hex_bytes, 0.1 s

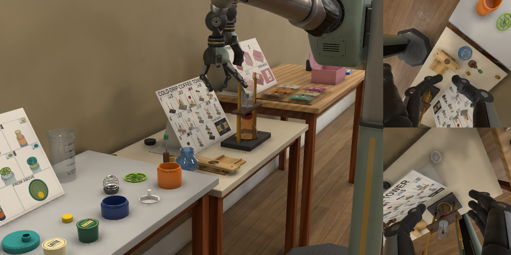R 164 411 2407, 0 100 0, 87 0 50, 86, tips 0 -53 145, 23 51 147, 0 51 147, -23 51 147. L 83 399 1831, 0 100 -1, -100 0 1, 17, tips 0 18 145, 23 -102 129, 0 -16 146, -23 -102 129. Base. Camera 732, 0 29 96, 100 1 0

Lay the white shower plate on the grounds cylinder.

8087FD8048008008005048008008008008008008008008008008008007FB80B807800800800DD18008008008008008008008008008008008009157D1800
